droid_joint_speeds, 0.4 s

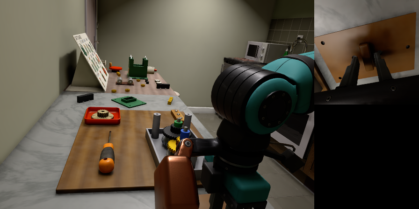R joints -20 3 101 0 76 6, 650 213 34, 0 0 -100, -25 97 -1, 32. Camera 775 509 334, 0 -95 -32, -100 -4 9

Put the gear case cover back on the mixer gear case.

[0.00, 0.00, 0.02, 0.00, -0.02, 0.00, 0.71]
